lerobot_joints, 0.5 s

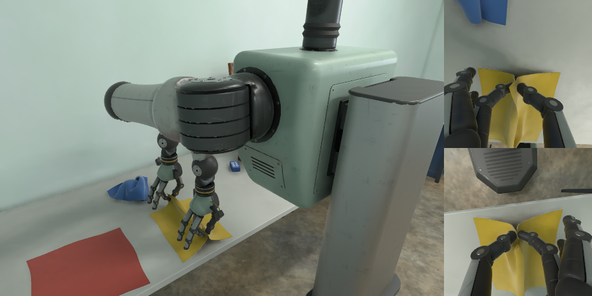R joints 82 -4 -116 102 -66 -13 108, 335 64 53, -1 1 -100, 5 100 1, 0, tips 0 -11 144, 23 82 144, 0 7 147, -23 79 145. L joints 84 5 -116 65 -64 5 -121, 576 44 52, -1 1 -100, -6 -100 -1, 0, tips 0 7 143, 23 -78 145, 0 -10 146, -23 -79 145. Torso joints 806. Base. Camera -281 518 684, 70 -59 -41, -64 -77 2
{"right_j1.pos": 82.1, "right_j2.pos": -3.6, "right_j3.pos": -116.2, "right_j4.pos": 102.1, "right_j5.pos": -65.6, "right_j6.pos": -13.0, "right_j7.pos": 107.5, "right_grip.pos": 0, "right_thumb_x.pos": 0.0, "right_thumb_y.pos": -10.8, "right_thumb_z.pos": 144.1, "right_index_x.pos": 23.0, "right_index_y.pos": 81.7, "right_index_z.pos": 143.9, "right_middle_x.pos": 0.0, "right_middle_y.pos": 6.8, "right_middle_z.pos": 146.7, "right_ring_x.pos": -23.0, "right_ring_y.pos": 78.8, "right_ring_z.pos": 144.6, "left_j1.pos": 83.5, "left_j2.pos": 5.3, "left_j3.pos": -115.8, "left_j4.pos": 65.1, "left_j5.pos": -63.9, "left_j6.pos": 4.7, "left_j7.pos": -121.0, "left_grip.pos": 0, "left_thumb_x.pos": 0.0, "left_thumb_y.pos": 6.6, "left_thumb_z.pos": 143.0, "left_index_x.pos": 23.0, "left_index_y.pos": -77.9, "left_index_z.pos": 145.0, "left_middle_x.pos": 0.0, "left_middle_y.pos": -10.2, "left_middle_z.pos": 145.8, "left_ring_x.pos": -23.0, "left_ring_y.pos": -79.5, "left_ring_z.pos": 144.5, "t1.pos": 805.8, "forward.pos": 0.0, "left.pos": 0.0, "turn_left.pos": 0.0}

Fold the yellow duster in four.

{"right_j1.pos": 87.6, "right_j2.pos": -2.9, "right_j3.pos": -111.7, "right_j4.pos": 107.0, "right_j5.pos": -69.8, "right_j6.pos": -8.4, "right_j7.pos": 111.7, "right_grip.pos": 0, "right_thumb_x.pos": 0.0, "right_thumb_y.pos": 11.9, "right_thumb_z.pos": 131.8, "right_index_x.pos": 23.0, "right_index_y.pos": 79.7, "right_index_z.pos": 144.5, "right_middle_x.pos": 0.0, "right_middle_y.pos": -29.9, "right_middle_z.pos": 121.5, "right_ring_x.pos": -23.0, "right_ring_y.pos": 78.1, "right_ring_z.pos": 144.9, "left_j1.pos": 88.3, "left_j2.pos": 7.8, "left_j3.pos": -113.0, "left_j4.pos": 70.8, "left_j5.pos": -67.7, "left_j6.pos": 6.1, "left_j7.pos": -118.9, "left_grip.pos": 0, "left_thumb_x.pos": 0.0, "left_thumb_y.pos": -14.0, "left_thumb_z.pos": 131.0, "left_index_x.pos": 23.0, "left_index_y.pos": -77.8, "left_index_z.pos": 145.0, "left_middle_x.pos": 0.0, "left_middle_y.pos": 24.5, "left_middle_z.pos": 123.5, "left_ring_x.pos": -23.0, "left_ring_y.pos": -77.8, "left_ring_z.pos": 145.4, "t1.pos": 804.4, "forward.pos": 0.0, "left.pos": 0.1, "turn_left.pos": 0.0}
